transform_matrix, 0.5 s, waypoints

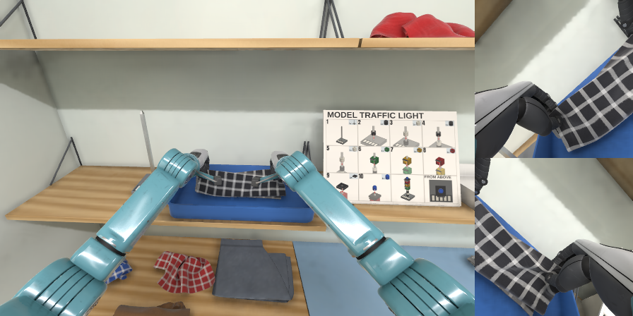R 707 -86 1239, 47 0 -88, 88 0 47, 1, tips 16 43 122, 22 58 125, 4 59 126. L 707 142 1241, 47 0 -88, -88 0 -47, 1, tips 16 -41 122, 21 -57 124, 4 -58 124. Base. Head 3 26. Camera 113 5 1589, 90 5 -44, 5 -100 0
right matrix: -0.001 0.880 0.474 0.707 1.000 0.001 0.000 -0.086 -0.001 0.474 -0.880 1.239; gripper: 0.001; thumb: 0.016 0.043 0.122; index: 0.022 0.058 0.125; middle: 0.004 0.059 0.126
left matrix: -0.002 -0.880 0.474 0.707 -1.000 0.001 -0.002 0.142 0.001 -0.474 -0.880 1.241; gripper: 0.001; thumb: 0.016 -0.041 0.122; index: 0.021 -0.057 0.124; middle: 0.004 -0.058 0.124
base: 0.000 0.000 0.000
head: 0.050 0.451

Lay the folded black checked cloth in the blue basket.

right matrix: -0.001 0.892 0.451 0.743 1.000 0.001 0.000 -0.087 -0.001 0.451 -0.892 1.212; gripper: 0.000; thumb: 0.017 0.057 0.116; index: 0.021 0.046 0.120; middle: 0.005 0.051 0.122
left matrix: -0.003 -0.894 0.448 0.742 -1.000 0.005 0.004 0.142 -0.006 -0.448 -0.894 1.213; gripper: 0.000; thumb: 0.017 -0.052 0.118; index: 0.020 -0.048 0.121; middle: 0.004 -0.054 0.123
